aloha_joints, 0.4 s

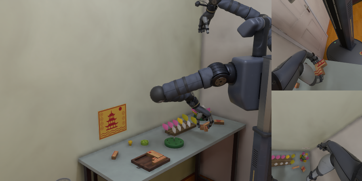R joints 144 -12 -88 50 -76 100 -117, 451 142 1380, 0 0 -100, 100 0 0, 96, tips 15 -12 123, 21 106 124, 4 106 125, -13 107 122, -28 104 102. L joints 33 69 -66 127 90 -58 -64, 282 188 799, 0 0 -100, 31 95 0, 42, tips 15 -16 124, 24 -73 125, 6 -73 125, -10 -41 57, -21 -40 52. Torso joints 679. Base. Camera -1357 952 1509, 95 -19 -26, -20 -98 -2
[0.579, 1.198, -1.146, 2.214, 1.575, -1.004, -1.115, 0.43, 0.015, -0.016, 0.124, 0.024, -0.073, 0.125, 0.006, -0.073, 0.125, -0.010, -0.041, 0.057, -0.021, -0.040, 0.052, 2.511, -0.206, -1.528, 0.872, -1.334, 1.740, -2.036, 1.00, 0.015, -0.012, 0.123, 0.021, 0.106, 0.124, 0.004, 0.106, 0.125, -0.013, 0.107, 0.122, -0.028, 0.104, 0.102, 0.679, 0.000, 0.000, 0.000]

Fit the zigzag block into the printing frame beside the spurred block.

[0.300, 1.720, -1.245, 2.360, 1.615, -0.295, -0.959, 0.28, 0.016, -0.034, 0.121, 0.023, -0.064, 0.124, 0.006, -0.063, 0.123, -0.010, -0.043, 0.055, -0.021, -0.041, 0.051, 2.509, -0.208, -1.530, 0.869, -1.336, 1.740, -2.039, 1.00, 0.015, -0.012, 0.123, 0.021, 0.106, 0.124, 0.004, 0.106, 0.125, -0.013, 0.107, 0.122, -0.028, 0.104, 0.102, 0.679, 0.000, 0.000, 0.000]
